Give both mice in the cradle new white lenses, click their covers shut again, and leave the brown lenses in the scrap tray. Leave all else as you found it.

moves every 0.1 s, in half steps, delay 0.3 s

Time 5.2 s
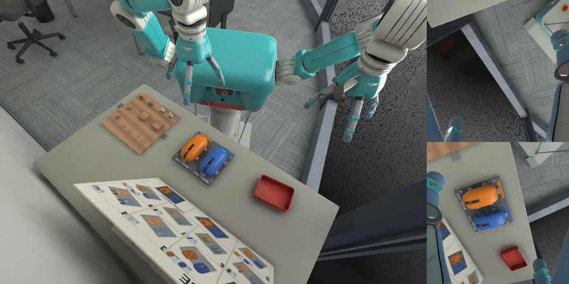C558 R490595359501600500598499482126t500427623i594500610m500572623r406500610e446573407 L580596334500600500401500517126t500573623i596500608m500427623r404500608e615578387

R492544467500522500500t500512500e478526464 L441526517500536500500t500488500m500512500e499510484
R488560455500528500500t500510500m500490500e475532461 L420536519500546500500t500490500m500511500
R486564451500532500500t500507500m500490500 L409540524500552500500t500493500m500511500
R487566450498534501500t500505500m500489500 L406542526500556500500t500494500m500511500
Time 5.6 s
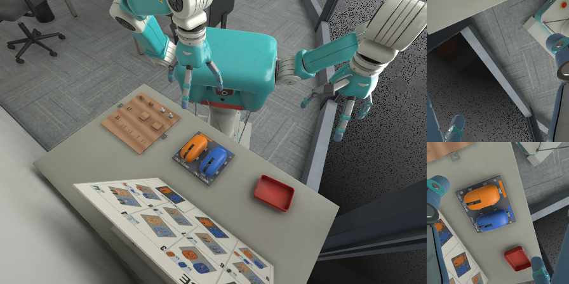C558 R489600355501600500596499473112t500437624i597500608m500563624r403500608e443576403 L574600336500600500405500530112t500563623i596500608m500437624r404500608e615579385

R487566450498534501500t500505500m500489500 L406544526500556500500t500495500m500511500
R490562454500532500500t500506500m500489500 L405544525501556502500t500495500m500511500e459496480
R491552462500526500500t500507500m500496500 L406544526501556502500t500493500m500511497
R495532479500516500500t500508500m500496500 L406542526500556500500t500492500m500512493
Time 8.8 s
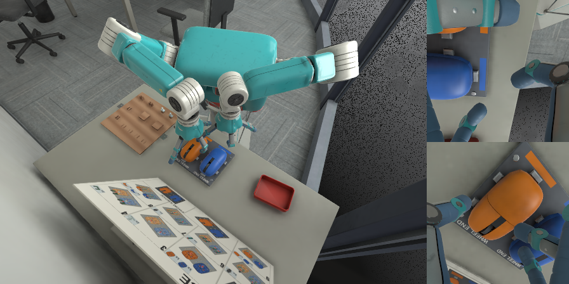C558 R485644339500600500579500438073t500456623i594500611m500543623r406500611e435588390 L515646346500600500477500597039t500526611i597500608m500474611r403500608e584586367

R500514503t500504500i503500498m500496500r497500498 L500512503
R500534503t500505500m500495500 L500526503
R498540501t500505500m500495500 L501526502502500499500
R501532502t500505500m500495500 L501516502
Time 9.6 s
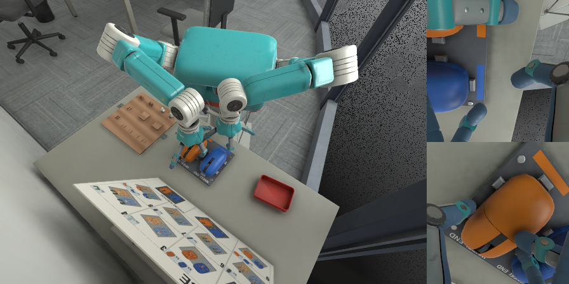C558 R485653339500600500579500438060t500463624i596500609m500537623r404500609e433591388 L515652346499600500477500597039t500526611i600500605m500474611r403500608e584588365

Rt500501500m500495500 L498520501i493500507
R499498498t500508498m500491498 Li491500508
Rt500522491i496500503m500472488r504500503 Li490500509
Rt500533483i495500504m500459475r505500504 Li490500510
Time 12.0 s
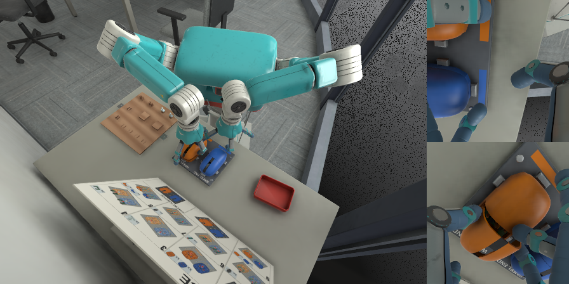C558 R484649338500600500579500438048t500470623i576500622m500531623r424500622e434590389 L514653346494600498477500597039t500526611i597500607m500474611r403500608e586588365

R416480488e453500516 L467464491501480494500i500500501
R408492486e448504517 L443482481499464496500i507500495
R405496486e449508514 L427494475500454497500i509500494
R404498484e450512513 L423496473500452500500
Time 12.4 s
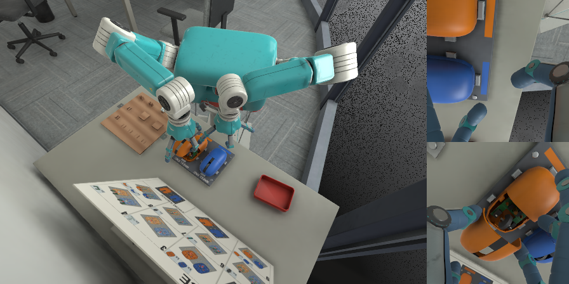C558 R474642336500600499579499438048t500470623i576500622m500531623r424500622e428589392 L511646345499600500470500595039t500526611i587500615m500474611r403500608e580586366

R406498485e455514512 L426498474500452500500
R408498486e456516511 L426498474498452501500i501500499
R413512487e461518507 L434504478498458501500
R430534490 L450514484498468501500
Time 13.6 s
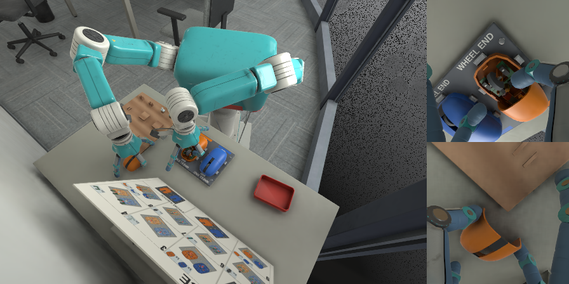C558 R437657330500600500579500439048t500470623i576500622m500531623r424500622e407599396 L483649335500600500420500560039t500526611i595500610m500474611r403500608e547597368

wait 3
R501496502
hold
hold
Rt500518493m500473489
R501496502t500499500m500499500
R501494502t500499500m500501500
R500492503t500498500m500502500
R500480503t500497500m500503500e507490503
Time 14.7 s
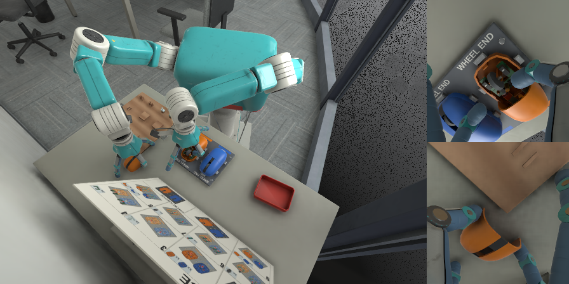C558 R437657330500600500579500438050t500469623i576500622m500532623r424500622e407599396 L483649335500600500420500560039t500526611i595500610m500474611r403500608e547597368

R501466504t500494500i506500497m500505500r494500497e508486504
R505448511i513500493r489500494e507482510
R508440526i514500492r488500493e503476518 L500502503
R519458555i512500492r489500493e488474535 L501518502500498500500
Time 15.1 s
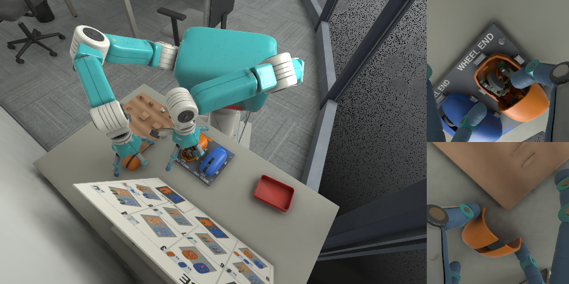C558 R437653331500600500579500438058t500465623i577500621m500536623r423500621e408597397 L483649334500600500420500560039t500526611i595500610m500474611r403500608e547597368

R530482582i509500493r490500493e474476547 L501534502
R532494592i507500495r492500494e469482551 L501534502
R533492594r494500495e474484550 L501524502
R532494595i502500498 L501512502
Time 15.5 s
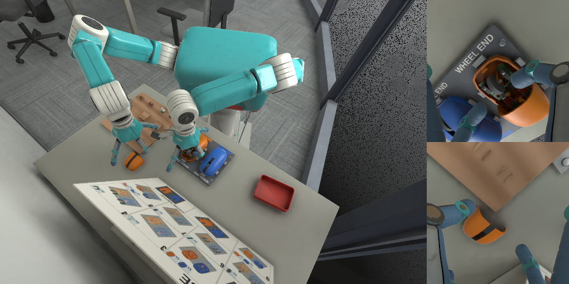C558 R440645339500600499579500439064t500461623i590500613m500538623r411500614e407593401 L483652335500600500420500560039t500526611i595500610m500474611r403500608e548597368

R532494595503498500500e472500537
R533494594i502500498e471510528
R532496592e476510524
R528496583500500500500e482506520 Lm500499501
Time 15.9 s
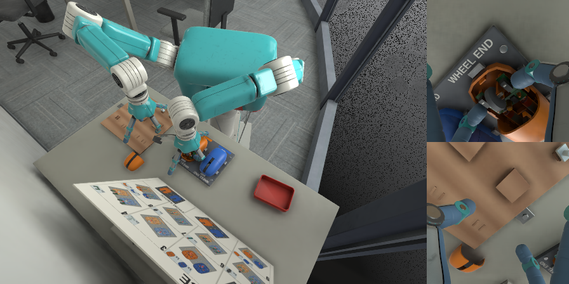C558 R449644362500600500579500439064t500461623i594500611m500539623r404500609e399589414 L483656335500600500420499560038t500526611i595500610m500474610r403500608e548598367

R524494566e486508512
R513496537i503500497
R504498512 Lm500499502
Ri502500498
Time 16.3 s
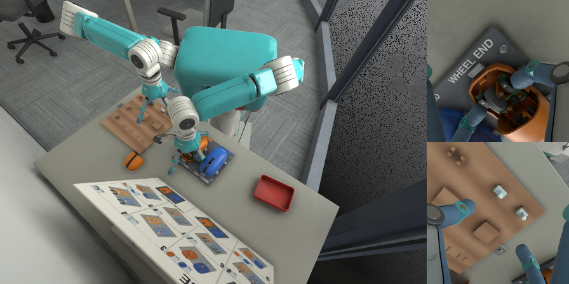C558 R455644380500600499579500439064t500461623i594500610m500539623r404500608e395591419 L483656335500600500420499560038t500526611i595500610m500474610r403500608e548598366

Lt500501501
R502498499t500504500m500495500 Lt500496501i502500498m500503501
R511500492t500512500m500488500 Lm500504501
R523500484m500488500 L501500504t500495500m500505500
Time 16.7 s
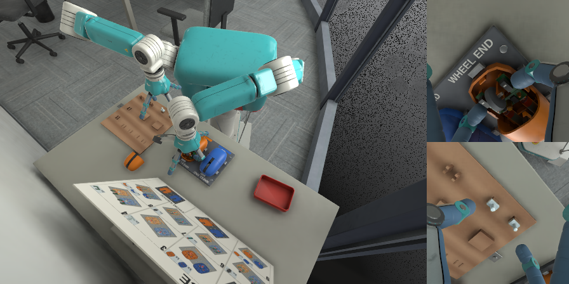C558 R456644381500600500579500439064t500461623i594500611m500539623r404500608e395591419 L483656335500600500420500560038t500526611i595500610m500474611r403500608e548598367

R530500479t500512500m500487500 Lt500501500m500501500
R526500482t500511500m500487499 Lt500499498i501500499m500504498r502500502
R515500490t500511500m500487499 Li499500501r505500504
Rt500509500 Lt500498499i498500502
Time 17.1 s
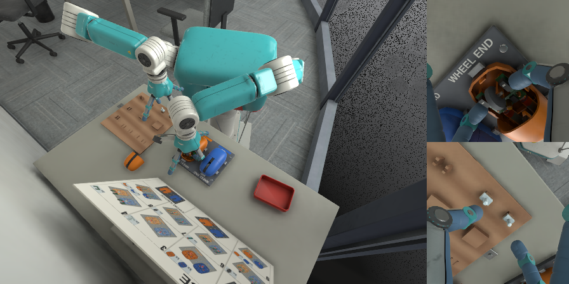C558 R460644378500600500579500439041t500473623i594500611m500527624r404500608e398590415 L483656335500600500420500560034t500523612i594500610m500476611r403500608e548598367

R501498502t500503499i501500499m500494498r502500502 L500498503i498500502r505500504
Rt500502500i503500498m500498500r499500500 L500494503r505500504
Rt500501499m500498499r500500501 L500480503
Rt500503499i501500499m500497499r503500502 L503464500
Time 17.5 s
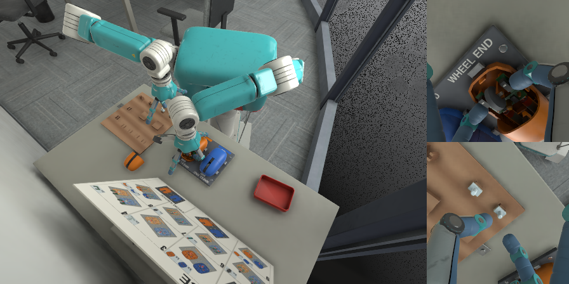C558 R462645377500600500579500439018t500484623i594500611m500515622r404500609e400590413 L483656335500600500420500560034t500524611i593500612m500477611r408500612e548598367

Rt500500501i502500498m500501500r501500500 L513450494
Rt500502499i499500501m500497499r501500501 L528446481500504500500
Rt500501501i501500499m500500502r497500498 L551464462500508500500e534486493
Rt500502499m500499500r499500500 L573486447500510500500
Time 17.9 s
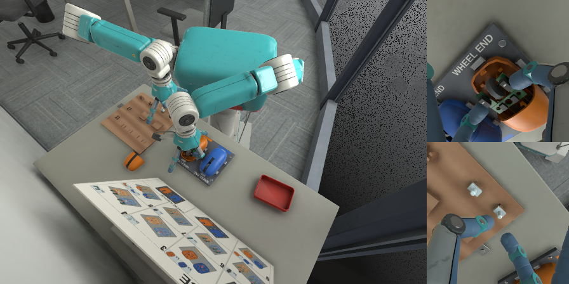C558 R462645377500600500579500439014t500486622i595500610m500513622r406500610e400590413 L484651334500600500420500560034t500524611i592500612m500477611r412500615e548598367

Rt500502499i498500502m500498499r503500503 L583496440500510500500
Rt500501500i501500499m500499500r500500499 L583498440500512500500
Rt500502500i498500502m500497499r501500501 L581498441500512500500
Rt500501500m500497499r501500501 L579500442500512500500
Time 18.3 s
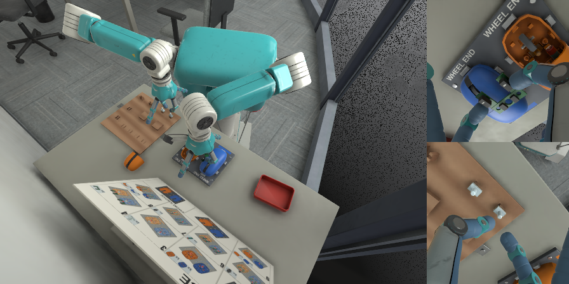C558 R462645377500600500579500439011t500487622i596500609m500512622r405500609e400590413 L499646323500600500424500565034t500524611i592500612m500477611r412500615e559595364

Rt500498501i501500499m500502501r498500498 L572516445499510498500
Rt500501499i501500499m500498499r498500498 L560534456499508498500e537516484
Rt500498501i502500498m500503502r497500497 L534550476e527516486
Rt500502499i501500499m500497499r498500499 L513556494e515514490
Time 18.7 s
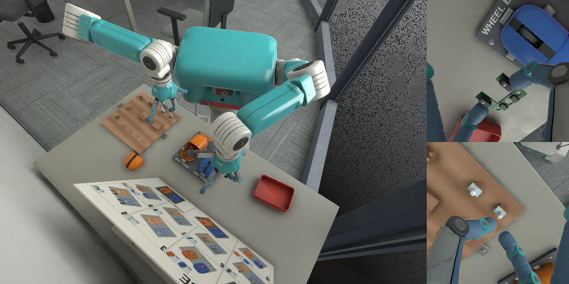C558 R462645377500600500579500439008t500488622i594500611m500510621r406500611e400590413 L516647310500600500430500572034t500524611i592500612m500477611r412500615e570598359

Ri499500500m500498499r500500499 L500546500
Rt500500501i503500497m500502501r497500497 L498526501
Ri503500497 L500510503498500501500
Ri506500495m500503502r497500498
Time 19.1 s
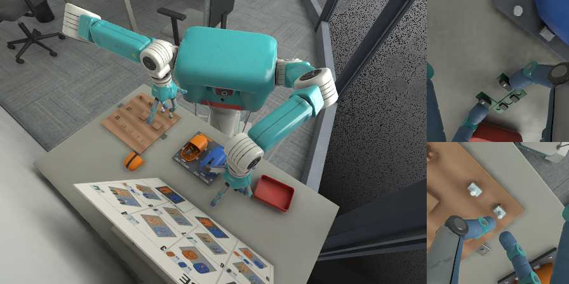C558 R462645377500600500579500439008t500489622i593500612m500510622r406500611e400590413 L521659307501600500432500573034t500524611i592500612m500477611r412500615e574601356

hold
Ri503500497
R501500502 Lm500502499
R502514503i501500499 L500498503t500499500m500501500
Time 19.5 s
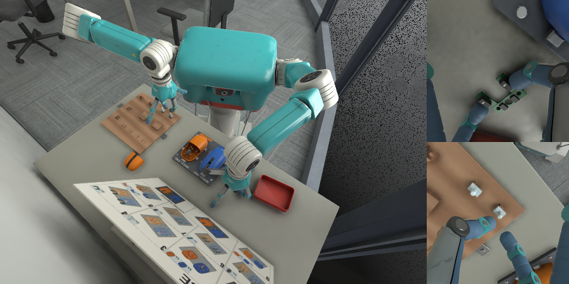C558 R462645377500600500579500439011t500488623i594500611m500513623r403500608e400590413 L521660307500600500432500573034t500524611i592500612m500477611r411500615e574601356

R502530503i502500498 L500496503t500501500m500499500r501500500
R501530502i502500498 L500494503t500503500m500498500r501500500
R500522503500502500500i503500497 L500492503t500504500m500496500r499500500
R501510504 L501484502
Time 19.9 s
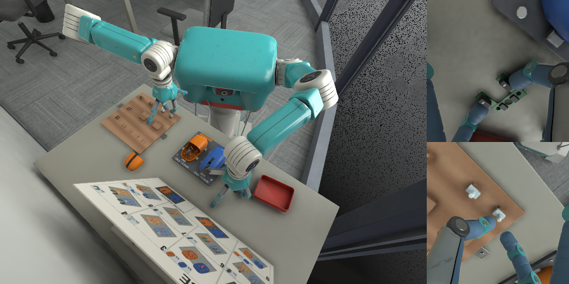C558 R462649377500600500579500439012t500488623i594500611m500513623r403500608e400591412 L521660307500600500432500573034t500524611i592500612m500476611r412500615e574601356

Ri502500498 L501472502t500502500i501500499r498500499
L500458500i503500498r496500497
L498450501i504500497m500499500r495500496
L500446503r495500496
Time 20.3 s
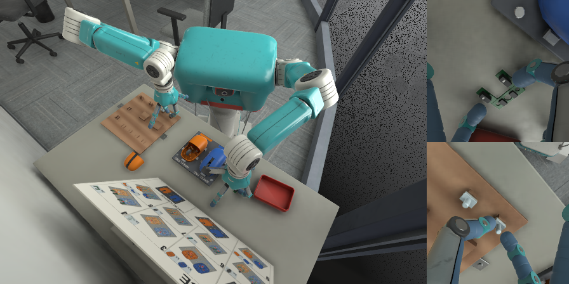C558 R462652377500600500579500438012t500488623i594500611m500513623r403500608e399591411 L521658307500600500432500573041t500528611i592500612m500473611r410500614e574601356

Ri502500498 L500448503i502500498
L501468502r498500498
L501488502r498500498
Ri504500496
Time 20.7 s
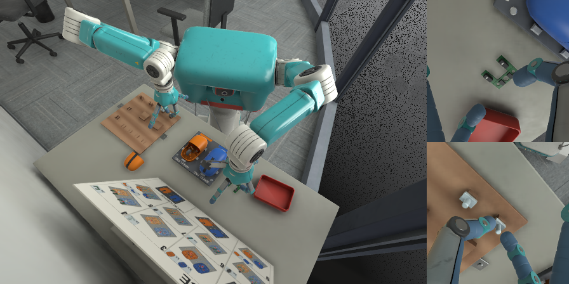C558 R462652377500600500579500438012t500488623i593500612m500513623r403500608e399591411 L521648307500600500432500573043t500528611i595500610m500472611r406500611e573598358

hold
Lr497500497
Lt500505505m500494505
Lt500517511m500481512
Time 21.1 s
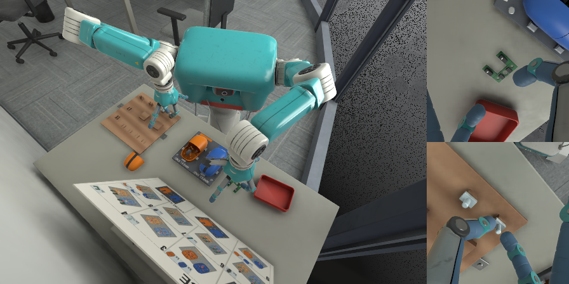C558 R462652377500600500579500438012t500488623i592500612m500513623r403500608e399591411 L521645307500600500431500573043t500528611i596500609m500472611r406500610e572598358

Lt500534513m500470513
Lt500536507m500465507
Lt500526501m500473501r498500498
Lt500514498m500483498r497500497
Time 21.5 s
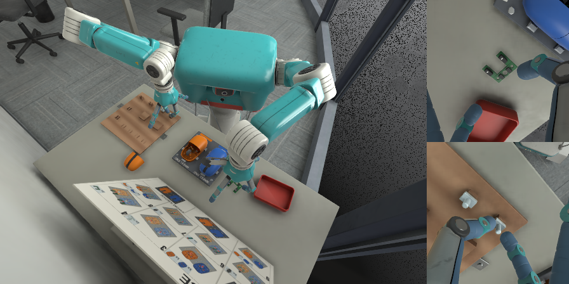C558 R462652377500600500579500438012t500488623i592500612m500513623r403500608e399591411 L521645307500600500432500573064t500538619i596500609m500461620r406500610e572598358

hold
hold
R500500500t500505500m500495500 L478498520500498500500t500496500m500504500r498500498
L455496541500494500500t500486500m500512500
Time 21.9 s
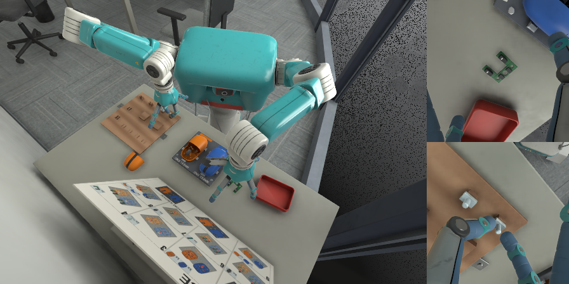C558 R462652377500600500579500438012t500488623i592500612m500513623r403500608e399591411 L521645307500600500432500573126t500572623i596500609m500429623r406500610e572598358

Rt500505500m500494500 L438494555500490500500t500488500m500512500e469482519
R501498502t500505500m500494500 L433494561500490500500t500490500m500511500e463482523
Rt500502499m500497498 L431496565500490500500t500494500m500511500e460484523
R500494500i503500497r501500501 L431498565500490500500t500495500m500512500
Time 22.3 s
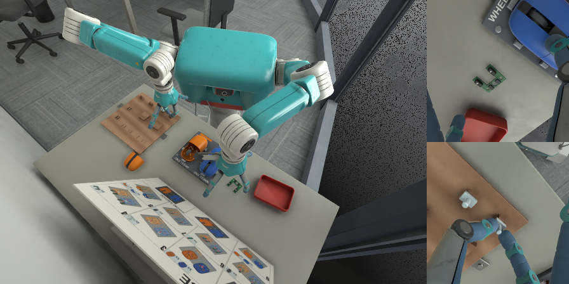C558 R462652377500600500579500438004t500492624i592500612m500509624r403500608e399592411 L512645314500600500428500570110t500561624i596500609m500438623r406500611e568595361

R500478500 L429496566500490500500t500495500m500512500
R500464500r502500501 L430496564500490500500t500494500m500512500
R497464495t500501499i503500497m500498499 L438494555500490500500t500493500m500512500
R492474489 L452496546500492500500t500492500m500512500
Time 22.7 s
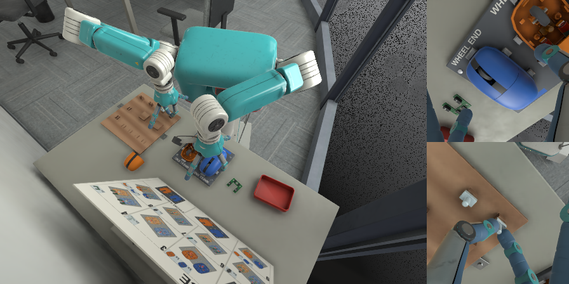C558 R462651377500600500579500439003t500492624i592500612m500509623r404500609e399591411 L496645328500600500423500564090t500554624i596500609m500451623r406500611e558593366

R485484479r501500501e500498503 L472498527t500492500m500512500
R481488469e499502498 L490496510t500492500m500512500
R478488462e498506494 Lt500491500m500512500
R473490458e499508491 L501498502t500488500m500513500
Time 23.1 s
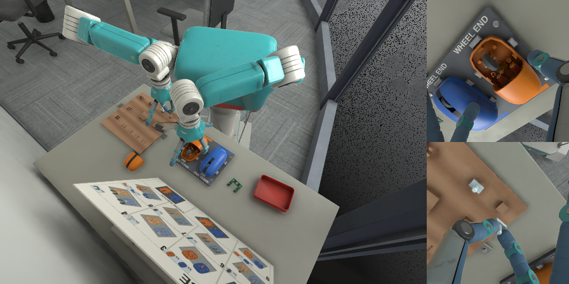C558 R460645374500600500579500438003t500492623i591500613m500509623r406500610e399591412 L486645338500600500420500560068t500545624i596500609m500464623r406500611e551593370

R477490463 Lt500487500m500513500
R481492469 Lt500487499m500513499
R486494476 Lt500486499m500512499
R490494485 Lt500487500m500506500
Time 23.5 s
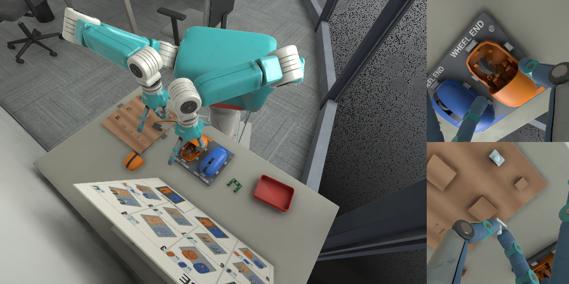C558 R455643366500600500579500438003t500492623i591500613m500509623r407500611e399592411 L486645338500600500420500560045t500535624i596500609m500476624r406500611e550593370

R495494493 Lt500488500m500505500
Lt500494500m500502499
Lt500500499i499500501m500504499r499500499
Lt500497500i501500500m500501500r498500498
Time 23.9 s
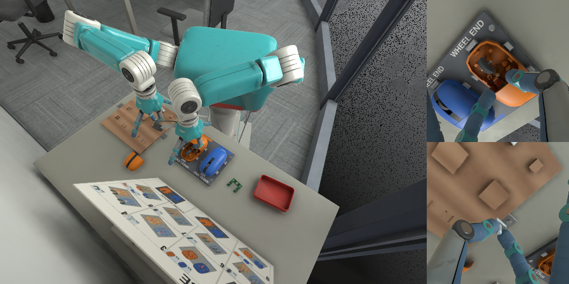C558 R452643361500600500579500438003t500492623i591500613m500509623r407500611e399593409 L486645338500600500420500560018t500519623i596500609m500488623r406500611e551593370

L500500500t500498499i499500501m500502499
L500520500500498500500t500497499i498500502m500502499r499500499
L501538502t500497500i500500499m500499500r497500497
L501538502t500499499i501500499m500502499r498500498
L501526502t500499500i500500499r499500499
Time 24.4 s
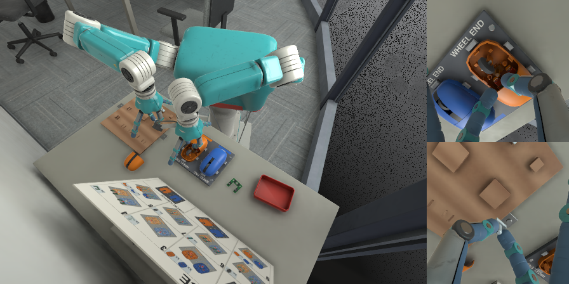C558 R452642361500600500579500438003t500492623i591500613m500509623r407500611e399593409 L486646338500600500420500560009t500513623i595500609m500491623r407500611e551593369

L500512503i499500500
Lr499500499
Li501500499r499500499
hold
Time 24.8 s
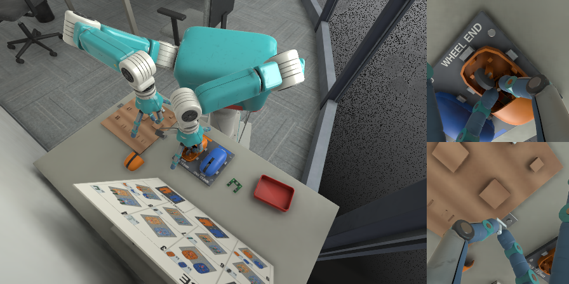C558 R452642361500600500579500438003t500492623i591500613m500509623r407500611e399593409 L486653338500600500419500559004t500510621i593500611m500492621r407500612e551595368

Rt500502499i503500497m500497499
Rt500503499i503500498r501500501 L501502502
Rr502500502 L500504500
Ri502500498m500496498
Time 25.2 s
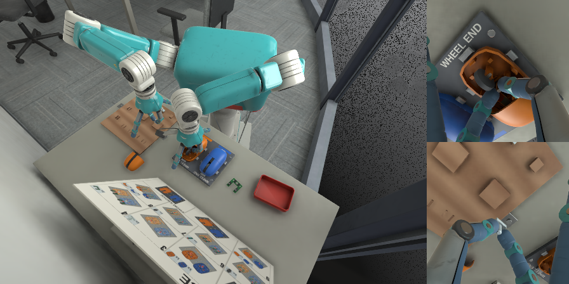C558 R452642361500600500579500438003t500492623i591500613m500509623r407500611e399593409 L486653338500600500419500559003t500509621i590500614m500493621r409500613e551595368

Rt500502499
Ri499500500r500500499
Ri497500502 L500500503
L500484503e497492509
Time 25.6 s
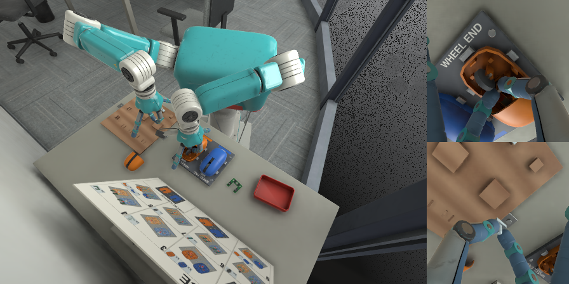C558 R452642361500600500579500438003t500493623i593500612m500509623r408500613e399593409 L486653338500600500419500559003t500509621i590500614m500493621r409500613e551595367

L501464502
R506496498 L503450500r498500498
R514496493 L508452497
R524498486 L516466491
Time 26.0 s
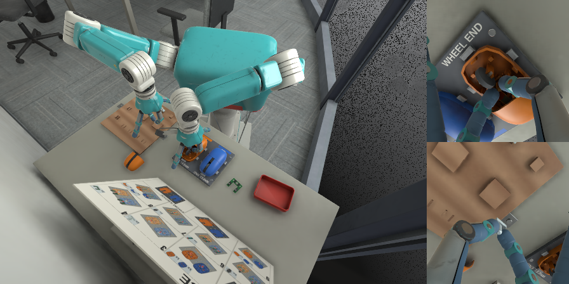C558 R452643361500600500579500438003t500493623i590500613m500509623r411500615e399593409 L486650338500600500419500559005t500511622i590500614m500493621r409500613e551593369

R531498481 L525480487
R541498474 L539490483
R549498469e545492466 L549496476
R557496463499498498500e554492462 L559498469
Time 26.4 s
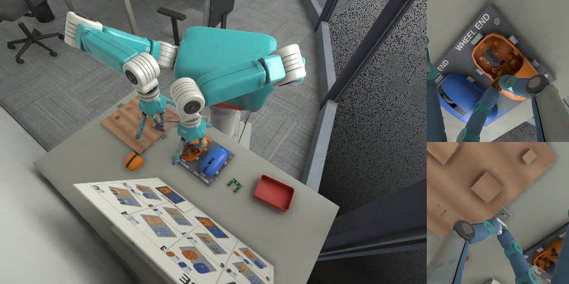C558 R456642358500600500579500438003t500492623i590500613m500509623r411500615e402592407 L488643336500600500419500559005t500511622i590500614m500493621r411500615e552592370

R562496457e561496458 L566498466
R564498455e565500457 L577498461
R560498461 L586498455
R552498466 L589496453500502500500e565500489
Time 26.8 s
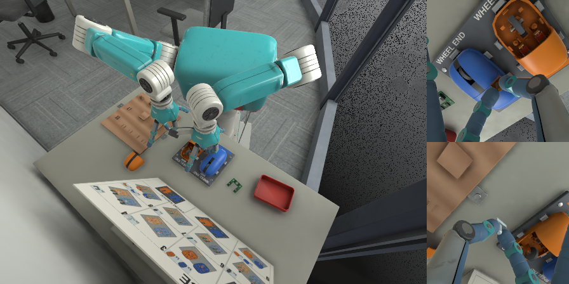C558 R469642349500600500579500439003t500492623i590500613m500509623r411500615e415591397 L502643329500600500419500559005t500511622i590500614m500493621r411500615e564590366

R544498472 L590496454e560500492
R534498479500500500500 L588496456i502500498e558504492
R525500483 L586498455e552510491
R515510490 L576496459e544510494
